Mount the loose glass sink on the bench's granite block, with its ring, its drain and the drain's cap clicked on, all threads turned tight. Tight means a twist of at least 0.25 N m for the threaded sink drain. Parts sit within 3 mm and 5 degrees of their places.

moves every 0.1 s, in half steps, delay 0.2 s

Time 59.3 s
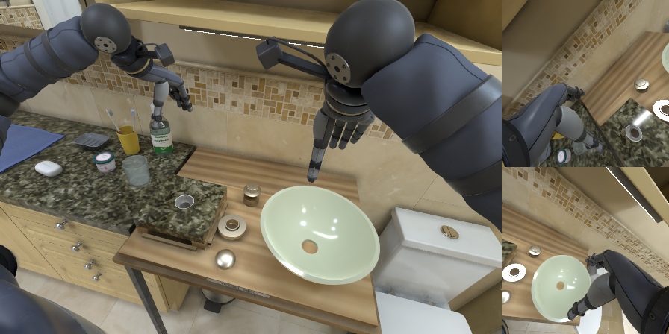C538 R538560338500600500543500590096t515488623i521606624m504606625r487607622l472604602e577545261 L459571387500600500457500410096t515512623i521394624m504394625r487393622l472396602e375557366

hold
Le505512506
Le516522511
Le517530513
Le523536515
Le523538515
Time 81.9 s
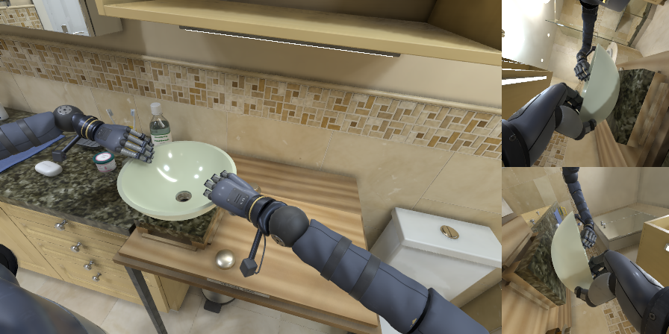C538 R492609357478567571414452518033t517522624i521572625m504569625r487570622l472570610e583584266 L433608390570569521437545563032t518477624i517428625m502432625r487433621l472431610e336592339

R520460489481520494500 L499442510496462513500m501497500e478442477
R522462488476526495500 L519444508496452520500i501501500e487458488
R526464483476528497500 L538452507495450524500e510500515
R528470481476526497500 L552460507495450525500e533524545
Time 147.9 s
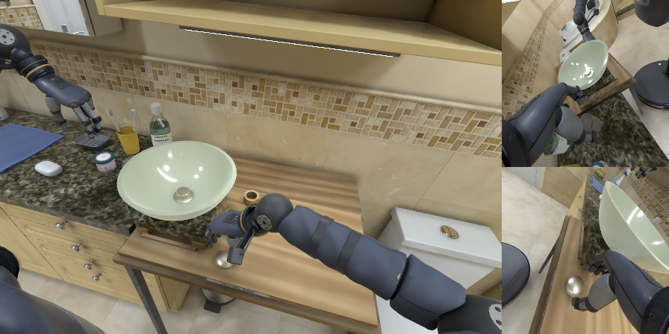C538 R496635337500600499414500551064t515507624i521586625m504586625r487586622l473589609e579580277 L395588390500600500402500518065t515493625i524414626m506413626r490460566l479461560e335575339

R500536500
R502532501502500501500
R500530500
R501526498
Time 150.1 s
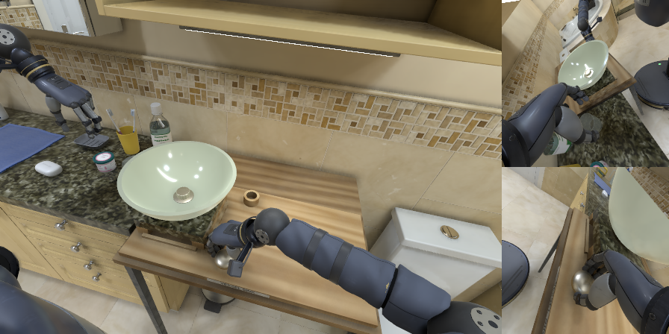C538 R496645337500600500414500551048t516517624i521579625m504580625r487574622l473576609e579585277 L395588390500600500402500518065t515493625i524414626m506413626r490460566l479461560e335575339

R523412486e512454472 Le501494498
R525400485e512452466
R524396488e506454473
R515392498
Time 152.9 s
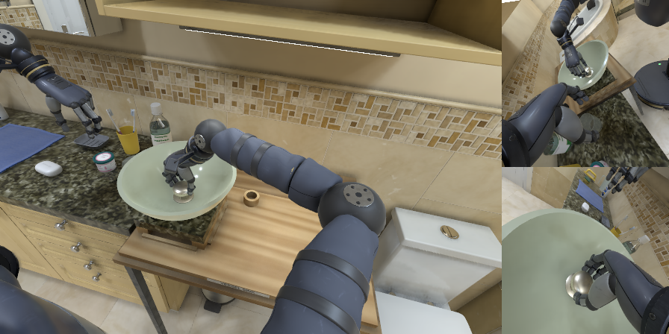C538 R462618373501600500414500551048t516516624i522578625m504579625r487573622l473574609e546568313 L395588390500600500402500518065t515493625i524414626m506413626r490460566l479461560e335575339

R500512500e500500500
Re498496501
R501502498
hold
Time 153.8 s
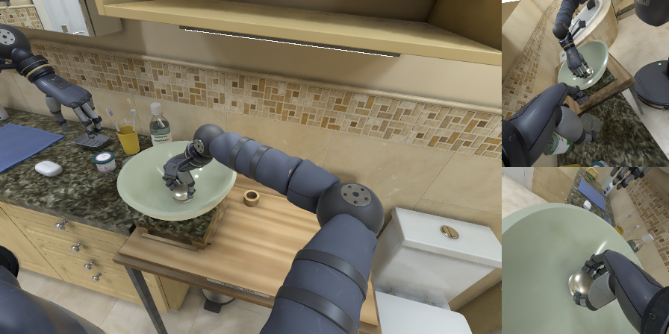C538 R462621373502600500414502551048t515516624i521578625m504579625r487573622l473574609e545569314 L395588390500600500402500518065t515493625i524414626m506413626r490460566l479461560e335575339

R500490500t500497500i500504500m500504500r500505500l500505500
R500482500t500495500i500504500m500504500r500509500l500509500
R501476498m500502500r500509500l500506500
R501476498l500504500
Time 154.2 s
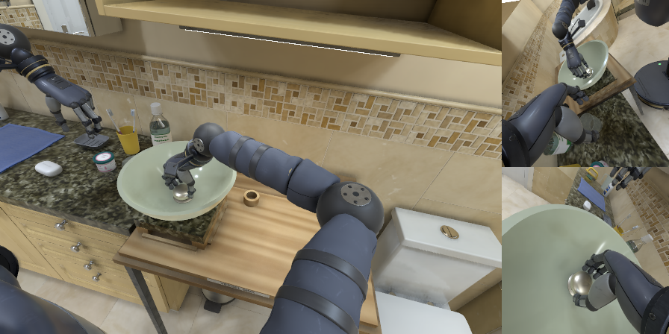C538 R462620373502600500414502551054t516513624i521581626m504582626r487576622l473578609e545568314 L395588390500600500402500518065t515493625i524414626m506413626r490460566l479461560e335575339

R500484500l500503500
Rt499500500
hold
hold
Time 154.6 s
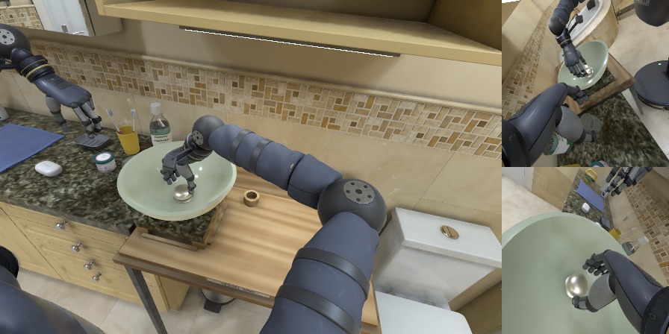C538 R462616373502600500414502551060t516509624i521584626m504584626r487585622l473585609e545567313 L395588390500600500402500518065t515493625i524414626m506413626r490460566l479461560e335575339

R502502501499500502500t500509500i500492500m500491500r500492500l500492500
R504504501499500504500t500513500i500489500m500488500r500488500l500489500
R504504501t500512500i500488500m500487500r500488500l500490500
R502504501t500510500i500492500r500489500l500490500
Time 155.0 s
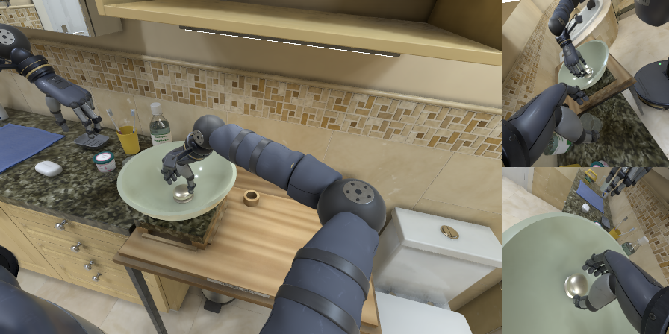C538 R462616373501600500414501551051t515514624i521580626m504579626r487580622l473581610e545567313 L395588390500600500402500518065t515493625i524414626m506413626r490460566l479461560e335575339

R500504500t500502500i500494500m500494500r500494500l500496500
R500506500t500503500i500495500r500496500l500496500
R500508500t500499500i500498500m500499500
R500512500t501508499i499495499m500498499
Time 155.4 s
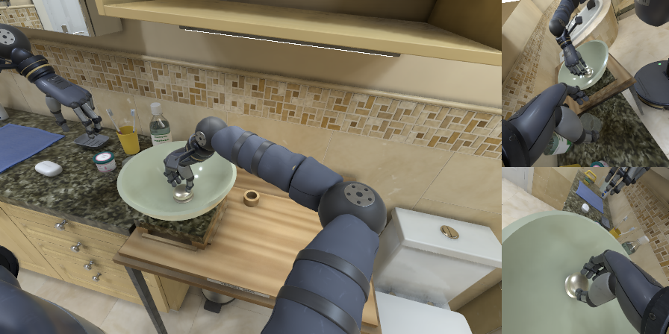C538 R462617374500600500414500551030t515524624i521569626m504568626r487568622l473571609e546568313 L395588390500600500402500518065t515493625i524414626m506413626r490460566l479461560e335575339

R500514500t500503500i500499500m500499500
R501518498500500500500t500506499i500497499m500498500
R501522498t500499500i500502500m500500501
R502526499m500501501
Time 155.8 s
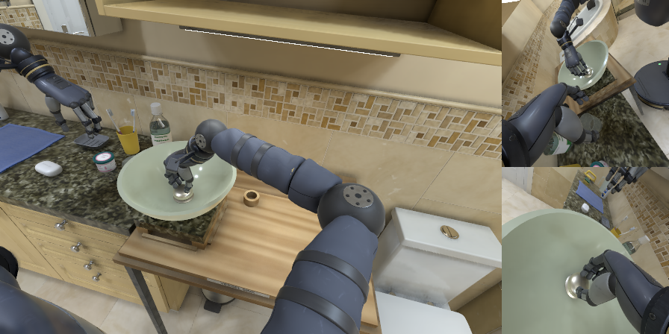C538 R462618374500600500414500551023t515528624i521565625m504566624r487567622l473570610e546569313 L395588390500600500402500518065t515493625i524414626m506413626r490460566l479461560e335575339

R502530499e500504500
R502530499m501502501e500504500
Rt501505500i500497500m500500501
Rt501511498i500494499m500498501
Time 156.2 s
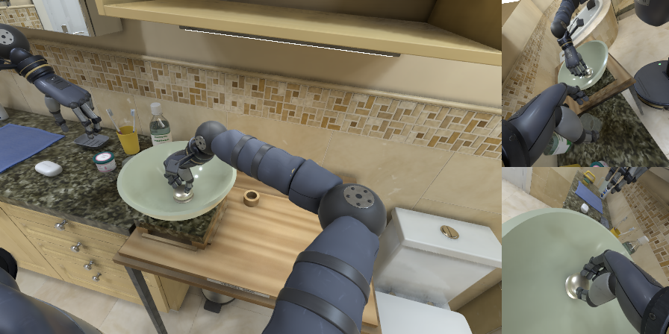C538 R462619374500600501414499551024t515527624i521566625m504566624r487567622l473570610e546569313 L395588390500600500402500518065t515493625i524414626m506413626r490460566l479461560e335575339

Rt502517496i500490498m500497500
Rt502516496i500491498
R502526499t501514496i500493498
R502510499t501505499i500500499m500503501r500506500l499505501
R502488499t500489501i500513501m500514502r500513501l500511501
R501458496t500476501i500522500m501517501r500519500l500517499
R497432489t500475501i500521500m500519500l500516498
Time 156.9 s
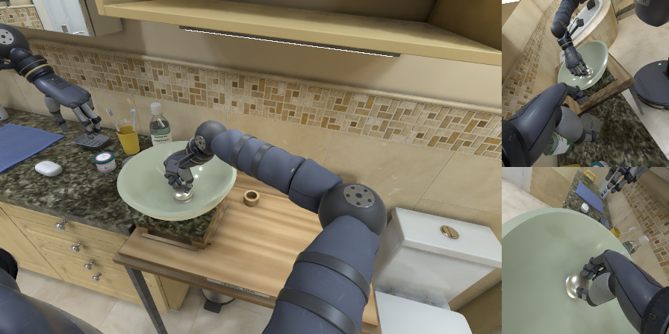C538 R462619374500600501414499551023t515528624i521566626m504566624r487567622l473570610e546568313 L395588390500600500402500518065t515493625i524414626m506413626r490460566l479461560e335575339

R492420471r500510499
R489418453m500506500e508444479
R486428435
R483438424
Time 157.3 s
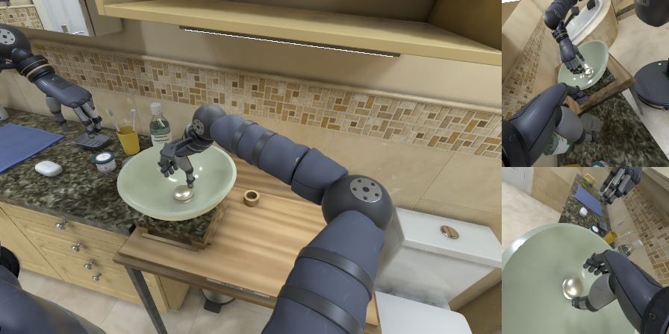C538 R462607371500600500414500551068t515506625i521588626m504588625r487587622l472591609e546563312 L395588390500600500402500518065t515493625i524414626m506413626r490460566l479461560e335575339

R481448422
R484454428
R488466442
R492474458e505474483
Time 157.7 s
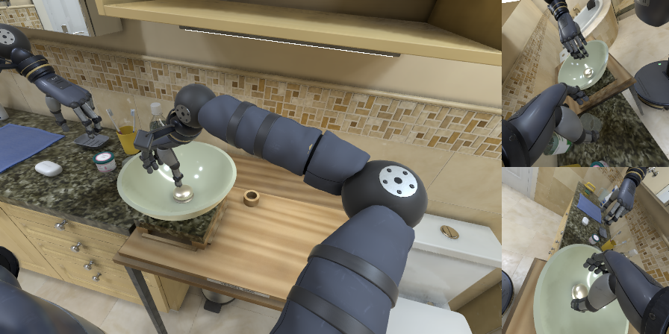C538 R458593356500600500414500551071t515504625i521589625m504590625r487590622l472591608e549552306 L395588390500600500402500518065t515493625i524414626m506413626r490460566l479461560e335575339

R496486478
hold
hold
hold
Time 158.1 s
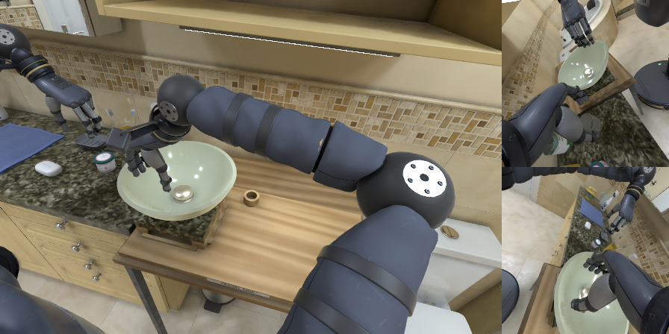C538 R456587347500600500414500551071t515504625i521589625m504590625r487590622l472591608e550547303 L395588390500600500402500518065t515493625i524414626m506413626r490460566l479461560e335575339

hold
hold
hold
hold
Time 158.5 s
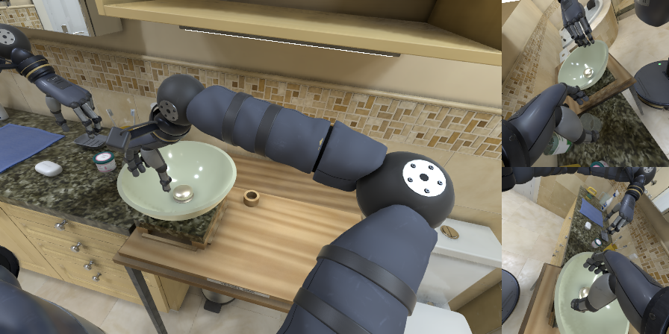C538 R456587347500600500414500551071t515504625i521589625m504590625r487590622l472591608e550547303 L395588390500600500402500518065t515493625i524414626m506413626r490460566l479461560e335575339

hold
hold
hold
hold
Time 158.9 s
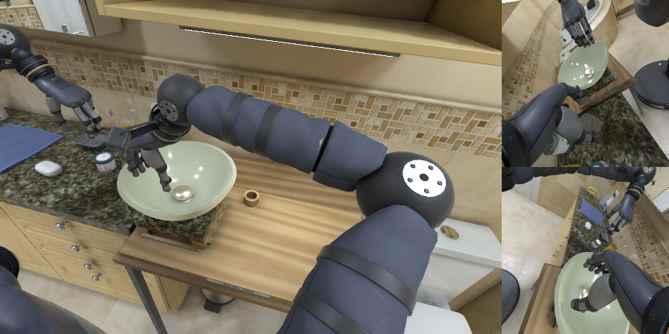C538 R456587347500600500414500551071t515504625i521589625m504590625r487590622l472591608e550547303 L395588390500600500402500518065t515493625i524414626m506413626r490460566l479461560e335575339

hold
hold
hold
hold
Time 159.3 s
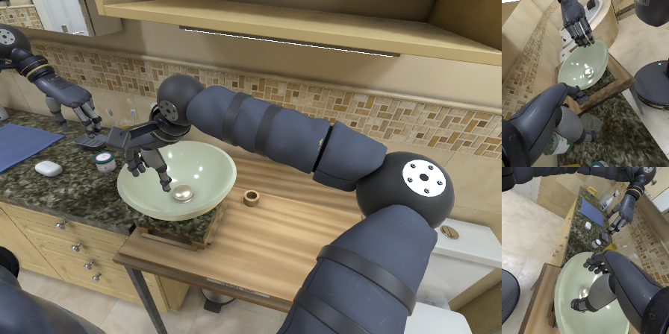C538 R456587347500600500414500551071t515504625i521589625m504590625r487590622l472591608e550547303 L395588390500600500402500518065t515493625i524414626m506413626r490460566l479461560e335575339

done
